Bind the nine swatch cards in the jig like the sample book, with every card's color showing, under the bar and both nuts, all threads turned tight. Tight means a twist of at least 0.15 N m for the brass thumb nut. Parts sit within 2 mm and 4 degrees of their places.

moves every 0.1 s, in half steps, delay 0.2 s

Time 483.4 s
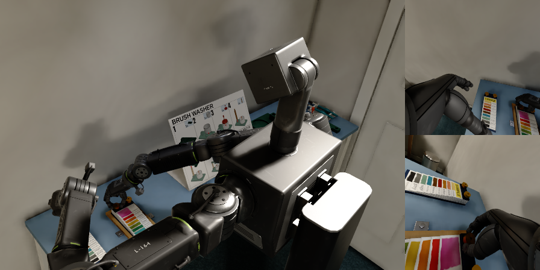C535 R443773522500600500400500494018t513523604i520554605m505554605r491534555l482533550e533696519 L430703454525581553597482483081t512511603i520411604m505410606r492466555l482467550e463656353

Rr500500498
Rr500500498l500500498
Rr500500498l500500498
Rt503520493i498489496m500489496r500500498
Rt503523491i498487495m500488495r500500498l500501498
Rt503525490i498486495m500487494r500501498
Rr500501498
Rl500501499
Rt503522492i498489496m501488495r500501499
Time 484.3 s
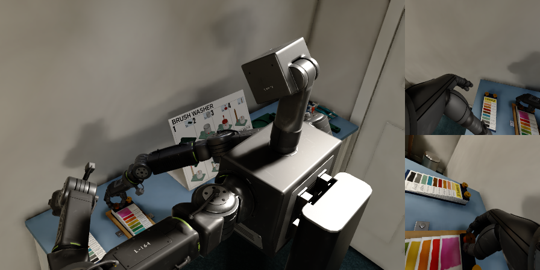C535 R443773522500600500400500494016t512524604i520553605m504553605r492533550l482533545e533696519 L430703454525581553597482483081t512511603i520411604m505410606r492466555l482467550e463656353

Rt503517494i498491497m501491496r500501499l500501499
hold
Rr500501499
Rm500491497
R506496499500506500500
R506496499500516500500
R504496501499524502500
R503496500499530502500
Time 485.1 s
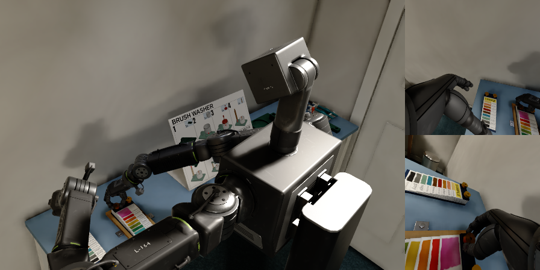C535 R443773522500600500400500494016t513524604i521553605m505554605r492536547l482535543e533696519 L430703454525581553597482483081t512511603i520411604m505410606r492466555l482467550e463656353

R503496500500532500500
R504496498500534500500t504519494i498489497m499489496
R504496501500534500500e496496499
R504496501500534500500t506522493i497488496m499488495
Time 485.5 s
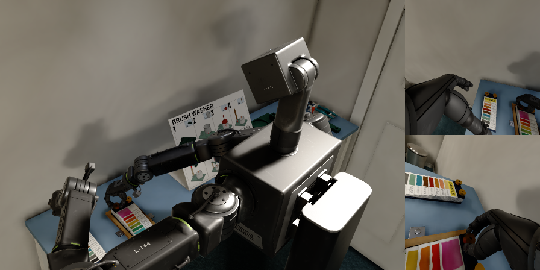C535 R443773522500600500401500510017t511524604i521553605m506554606r492536547l482535543e534697521 L430703454525581553597482483081t512511603i520411604m505410606r492466555l482467550e463656353

R504496501500534500500t508524491i497487495m499486494
R506496499500534500500t509526490
R506496499500534500500
R504496501500534500500
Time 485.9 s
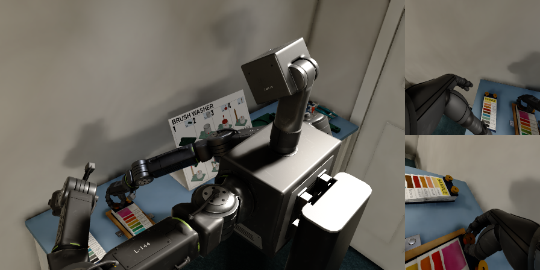C535 R443773522500600500404500529016t508524604i520552605m505554606r492536547l482535543e534696520 L430703454525581553597482483081t512511603i520411604m505410606r492466555l482467550e463657353

R504498501500530500500t511526489i497487495m500486493
R504498501500524500500
R504496501500518500500t513526489
R504496501500514500500
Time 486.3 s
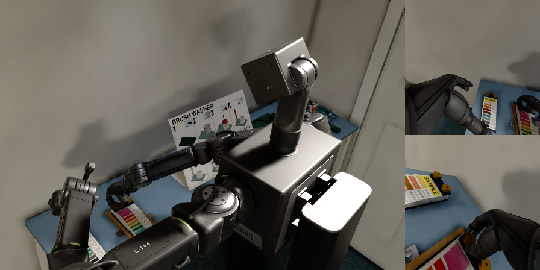C535 R443773522500600500411500546015t508525604i521551605m505554606r492536547l482535543e533697518 L430703454525581553597482483081t512511603i520411604m505410606r492466555l482467550e463657353

R504496501500512500500
R506496499500512500500
R504496498500512500500t514526489m499485493
R504498498500512500500
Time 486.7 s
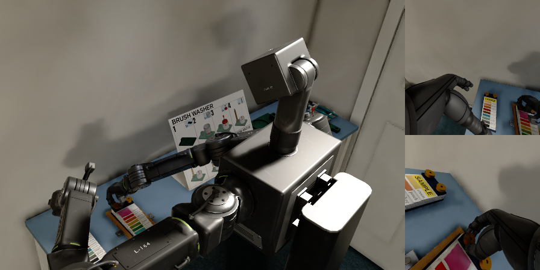C535 R443773522500600500416500554015t508525604i521552605m506554605r492536547l482535543e532697517 L430703454525581553597482483081t512511603i520411604m505410606r492466555l482467550e463657353

R504498498500512500500t515526489
R504498501500512500500
R506498502500512500500t504524490i497488495m498484493
R506498502500512500500
